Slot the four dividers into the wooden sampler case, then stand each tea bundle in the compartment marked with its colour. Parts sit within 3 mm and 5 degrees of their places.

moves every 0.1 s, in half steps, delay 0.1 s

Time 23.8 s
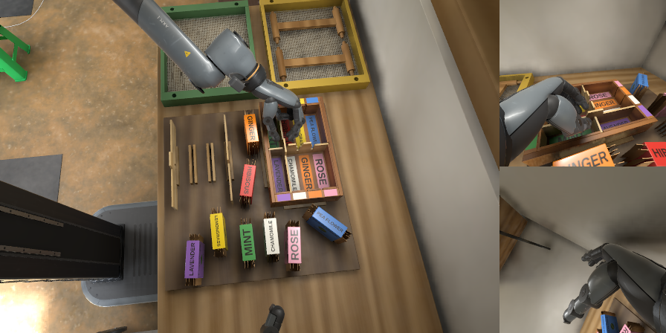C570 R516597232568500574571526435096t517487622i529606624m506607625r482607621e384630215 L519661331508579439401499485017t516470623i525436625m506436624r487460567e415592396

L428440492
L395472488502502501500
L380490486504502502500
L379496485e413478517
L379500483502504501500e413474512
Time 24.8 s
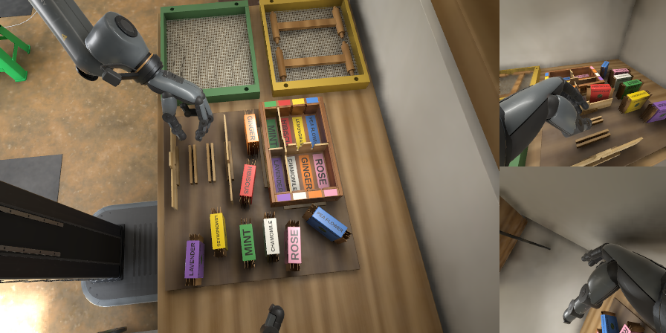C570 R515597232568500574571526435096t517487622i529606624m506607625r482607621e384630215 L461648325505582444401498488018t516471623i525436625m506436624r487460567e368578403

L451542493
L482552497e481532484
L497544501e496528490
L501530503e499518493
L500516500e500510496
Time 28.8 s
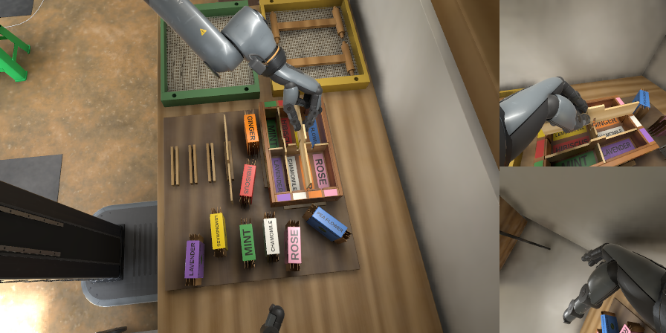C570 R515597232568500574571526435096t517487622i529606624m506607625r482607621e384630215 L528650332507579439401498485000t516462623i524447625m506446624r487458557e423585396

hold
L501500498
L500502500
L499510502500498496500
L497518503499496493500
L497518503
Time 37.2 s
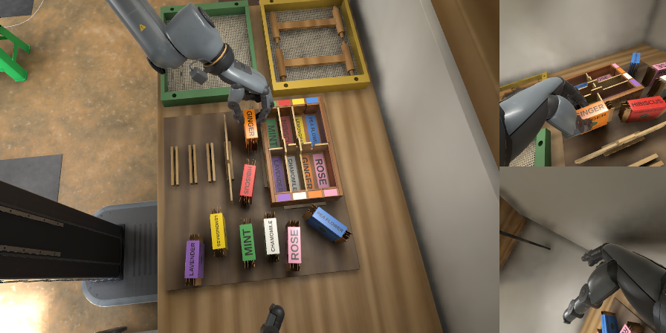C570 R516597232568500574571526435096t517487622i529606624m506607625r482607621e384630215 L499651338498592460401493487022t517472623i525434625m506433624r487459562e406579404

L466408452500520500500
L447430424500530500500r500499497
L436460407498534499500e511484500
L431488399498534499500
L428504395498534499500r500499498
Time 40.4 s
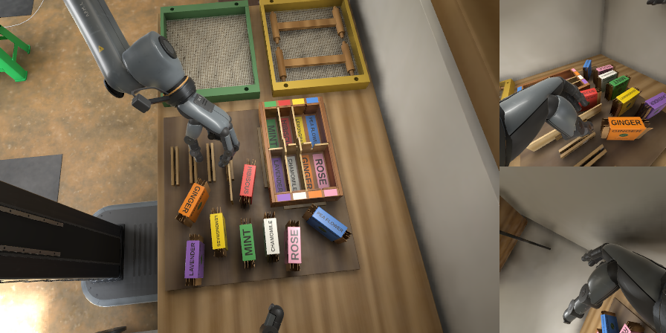C570 R515597232568500574571526435096t517487622i529606624m506607625r482607621e384630215 L480651315494586449400497506033t516477623i526428624m506428625r487460565e399586403

L526524552492474499500r500500501e469514496
L519530534496484498500e481520492
L510530517e489522491
L502522505
L500512500
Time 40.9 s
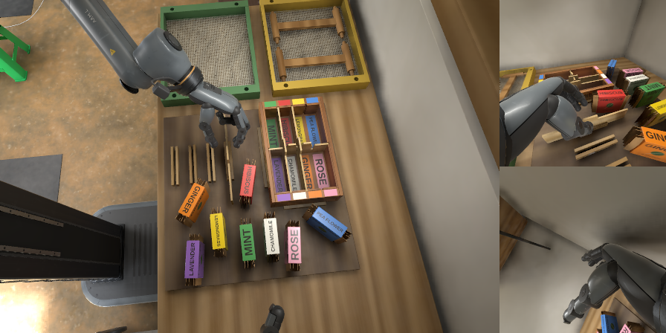C570 R515597232568500574571526435096t517487622i529606624m506607625r482607621e384630215 L485657325504583444401498489033t516478623i526428624m506428625r487460566e391589402

L500504500500500500500
hold
L500500500
L500502500t500497500i500502500m500503500
L500516500t500495500i500504500m500505500
L498528499m500505500
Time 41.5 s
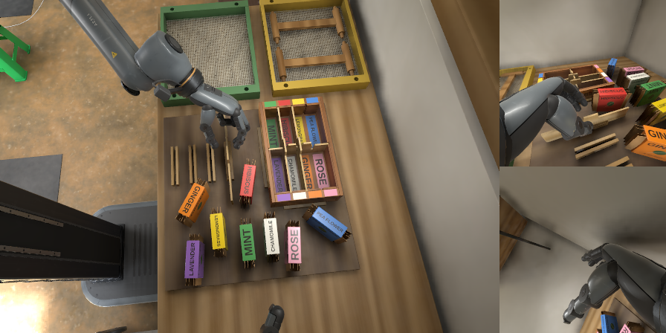C570 R515597232568500574571526435096t517487622i529606624m506607625r482607621e384630215 L485660325504583444401498489028t516475623i526430624m506431625r487460566e391592401

L499530497t500496500i500504500m500505500
L500526500t500497500i500504500m500505500
L500516500t500497500i500504500m500505500
Lt500496500i500504500m500505500
Lt500496500i500504500m500505500
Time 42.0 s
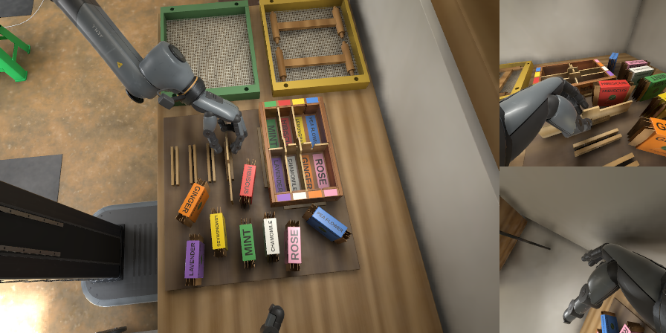C570 R515597232568500574571526435096t517487622i529606624m506607625r482607621e384630215 L485665325504583444401498489017t517471623i525435624m506438625r487460566e390595399

Lt500496500i500504500m500505500
Lt500496500i500504500m500505500
Lt500496500i500504500m500506500
Lt500496500i500504500m500506500
Lt500496500i500505500m500501499
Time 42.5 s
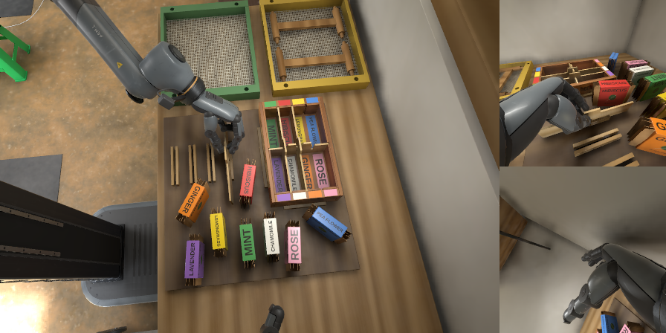C570 R515597232568500574571526435096t517487622i529606624m506607625r482607621e384630215 L485665325504583444401498489005t517465624i525441625m506445625r487460566e390596399

Lt500501500i500505500m500500499
Lt500501500i500505500
Lt501496499i500500499m500504499
L500496500t501491498i500501499m500505498r500500499
L500478500t501488496i500503498m500507497r500500497
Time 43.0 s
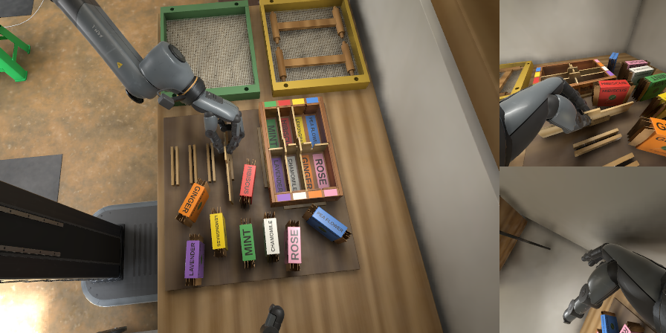C570 R515597232568500574571526435096t517487622i529606624m506607625r482607621e384630215 L485665325504583444401498489002t517464624i524446624m506445625r487460566e390596399

L500456500
L500430500t501490497i500505498m500507497r500500497
L504410502r500500497
L529408503
L558422506499500497500r500500497
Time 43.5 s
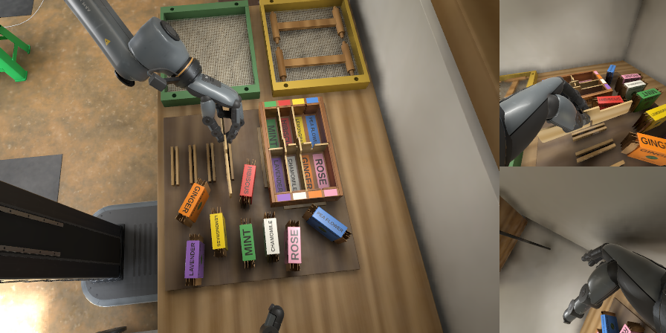C570 R515597232568500574571526435096t517487622i529606624m506607625r482607621e384630215 L486648325505583444401498489000t517462623i524445624m506447625r487460562e391586404

L587454509e565480500
L609482512500500496500r500499497e578502489
L618496513498498495500e579514480
L615500514498498495500
L607500513r500499499
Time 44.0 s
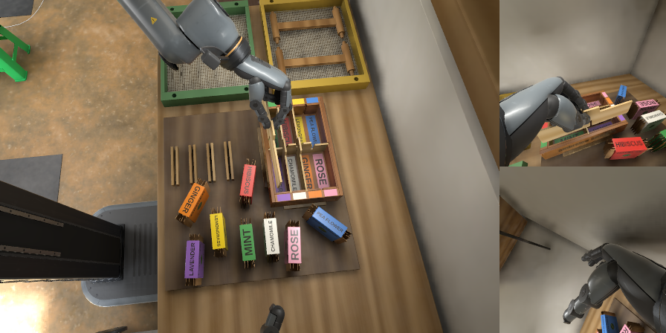C570 R516597232568500573571526434096t517487622i529606624m506607625r482607621e384631215 L513639328508582443401501488000t517462623i524445624m506447625r487459558e409581403

L599502512500498496500
L582512510
L564524507499498497500
L535534504
L512536503
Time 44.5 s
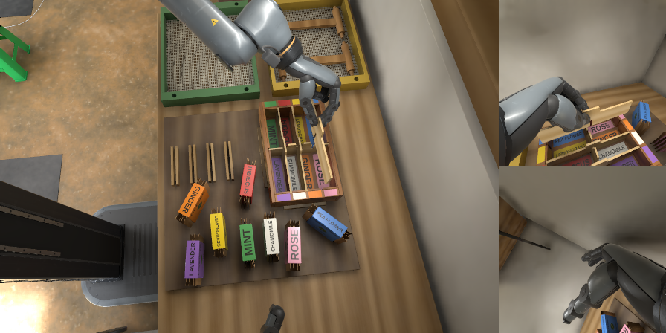C570 R516597232568500573571526434096t517487622i529606624m506607625r482607621e384631215 L536642330510580441401503488000t517462623i524445624m506447625r487458557e427583395

L499530502
L497516501
L498506499
L500502500
hold
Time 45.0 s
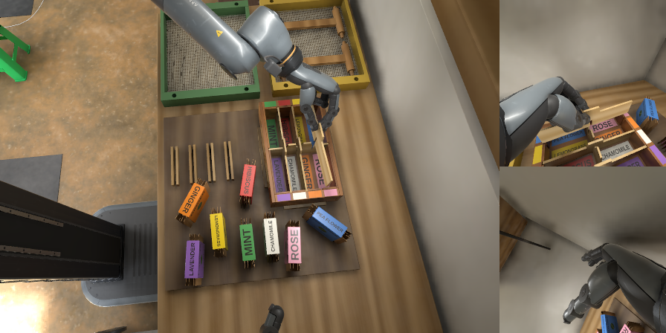C570 R515597232568500574571526435096t517487622i529606624m506607625r482607621e384631215 L536648331510581442401504488000t517462623i524445624m506447625r487458557e428587393

hold
L497512501500506496500
L498522504499510491500
L500518504
L500510500
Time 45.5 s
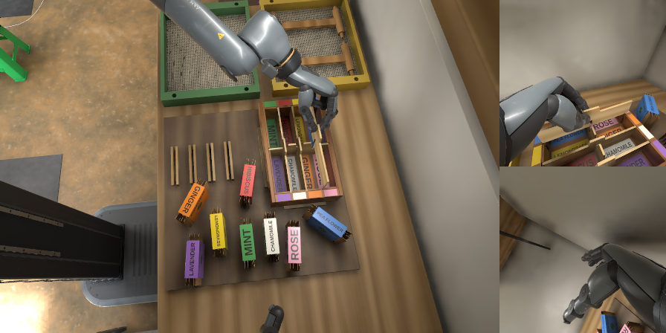C570 R515597232568500574571526435096t517487622i529606624m506607625r482607621e384631215 L536651331511580441401507492000t517462623i524445624m506447625r487458557e428587392

L501506498
L503502499
L498500499
L494502500502500501500
L496504500
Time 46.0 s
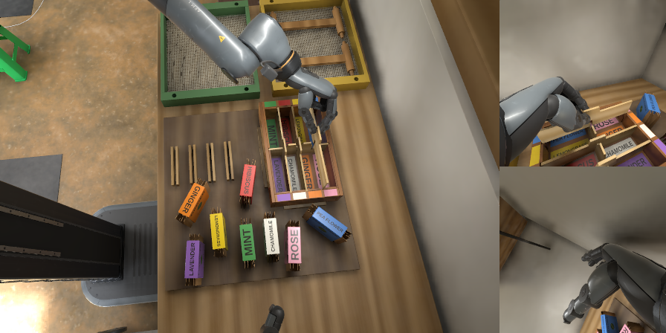C570 R515597232568500574571526435096t517487622i529606624m506607625r482607621e384631215 L536652331511580441401507492000t517462623i524445624m506447625r487458557e428588392

L502506501503500499500
L506504500
L504502500502500501500
L498500499
L492502499
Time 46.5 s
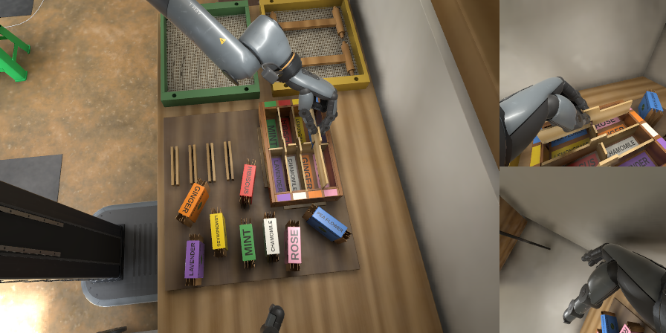C570 R516597232568500574571526435096t517487622i529606624m506607625r482607621e384631215 L537653331511581443401507492000t517462623i524445624m506447625r487458557e429589391

L496504500
L503504499502500501500
L503502497
hold
hold
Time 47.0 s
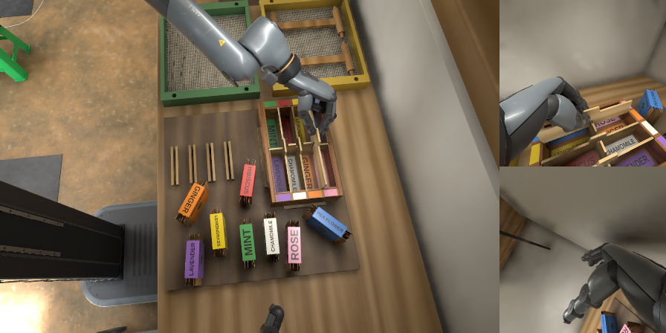C570 R516597232568500574571526435096t517487622i529606624m506607625r482607621e384631215 L536654331510582444401507492000t517462623i524445624m506447625r487458557e428590391

hold
L500514500
L500530500501500498500t500491497i500504498m500507496r500499499
L500536500
L500532500
L498528499
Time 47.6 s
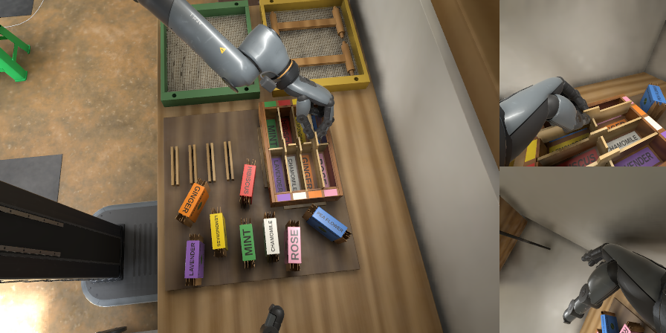C570 R515597232568500574571526435096t517487622i529606624m506607625r482607621e384631215 L536659331511582444401508492000t517462623i524445624m506447625r486457556e428593389

L499520502
L500508500
L500502500
hold
hold
Lt500495499i500502500m500503499
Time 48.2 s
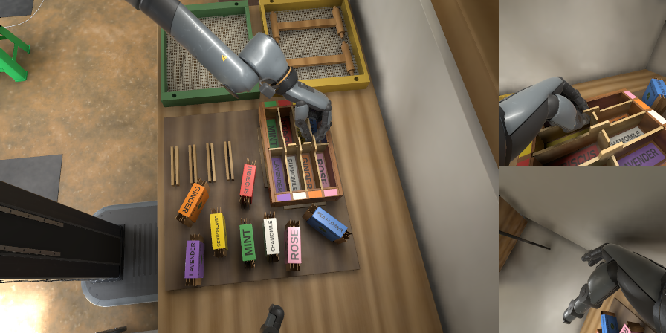C570 R515597232568500574571526435096t517487622i529606624m506607625r482607621e384631215 L536664331511582444401508492000t517462623i524445624m506447625r486457556e429595388

Lt499500500i500501500m500501500
Lt500501500i500499500m500499500
Lt500502500i500498500m500498500
Lt500502500i500497500
Lt500503500i500497500m500497500
Lt500504500i500495500m500493500r500501504
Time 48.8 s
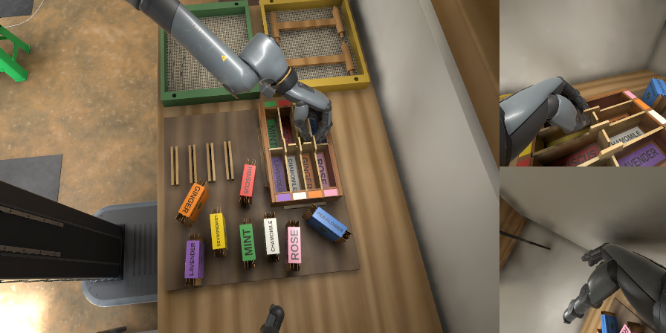C570 R515597232568500574571526435096t517487622i529606624m506607625r482607621e384631215 L536664331511582444401508492005t516465624i524443624m506445625r486457556e429595388

Lr500501505
Lm500492500r500501505
Lm500492501r500501505
Lm500492501r500501505
Lm500492502r500501504
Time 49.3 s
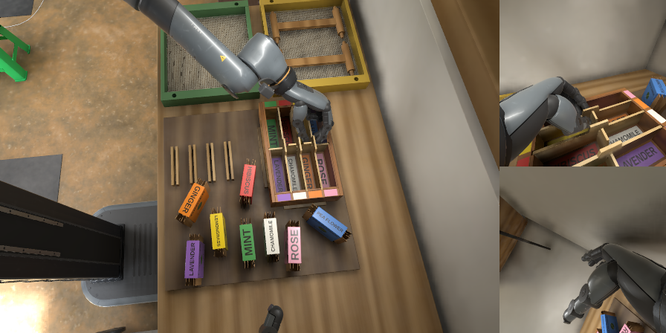C570 R515597232568500574571526435096t517487622i529606624m506607625r482607621e384631215 L536664331511582444401508492012t516468624i525438624m506440623r487459563e428595388

L504488502i500499500
L504468502m500492503
L502454501500502500500r500500501e503466519
L500448500m500502500e503464519
L498460499m500504499e501476513
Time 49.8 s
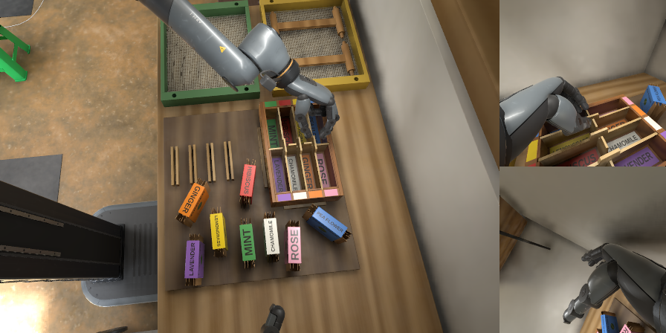C570 R516597232568500574571526435096t517487622i529606624m506607625r482607621e384630215 L536656331511582444401508493017t516468624i525437624m506433626r487460567e428592390

L499480497m500504499e500488506
hold
hold
hold
Lt500502500i500498501m500501499
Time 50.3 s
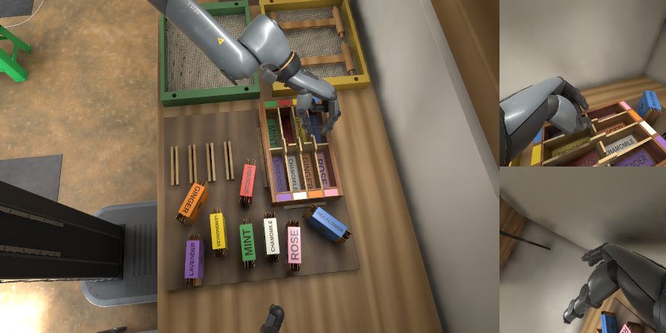C570 R516597232568500574571526435096t517487622i529606624m506607625r482607621e384630215 L536653331510582444401508493015t516469624i525437624m506437625r487460567e428588392

Lt500511502i501488503m500508494
Lt500526502i502473503m500518477
Lt501535499i504465499m500517463
Lt501533496i503471496m500510463
Lm500502475
